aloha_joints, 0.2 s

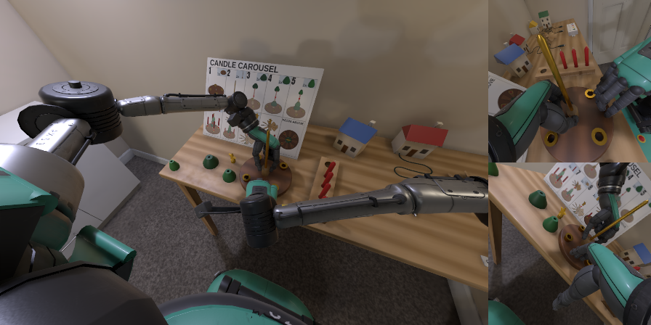R joints 91 9 -107 122 35 -87 104, 331 106 30, 3 0 -100, 96 29 3, 96, tips 15 -12 123, 21 106 124, 4 106 125, -13 107 122, -28 104 102. L joints 93 47 -103 86 133 -61 -48, 464 116 47, -40 -10 -91, -24 97 0, 10, tips 16 -29 124, 16 -64 125, 6 -44 66, -10 -40 58, -21 -39 53. Torso joints 227. Base. Head 23 42. Camera 137 32 473, 58 29 -76, 38 -92 -6
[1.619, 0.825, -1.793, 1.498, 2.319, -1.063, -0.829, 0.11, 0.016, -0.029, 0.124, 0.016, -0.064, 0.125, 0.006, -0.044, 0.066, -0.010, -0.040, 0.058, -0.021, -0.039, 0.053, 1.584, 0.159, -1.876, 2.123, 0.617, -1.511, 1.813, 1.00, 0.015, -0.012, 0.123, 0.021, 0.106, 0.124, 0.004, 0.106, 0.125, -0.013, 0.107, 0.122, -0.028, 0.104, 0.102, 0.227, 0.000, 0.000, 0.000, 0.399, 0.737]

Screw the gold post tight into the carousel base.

[1.611, 0.633, -1.782, 1.266, 2.348, -1.365, -1.131, 0.00, 0.016, -0.043, 0.120, 0.018, -0.049, 0.121, 0.006, -0.044, 0.063, -0.010, -0.041, 0.056, -0.021, -0.040, 0.052, 1.573, 0.164, -1.877, 2.108, 0.639, -1.490, 1.799, 1.00, 0.015, -0.012, 0.123, 0.021, 0.106, 0.124, 0.004, 0.100, 0.128, -0.013, 0.107, 0.122, -0.028, 0.104, 0.102, 0.227, 0.000, 0.000, 0.000, 0.398, 0.737]
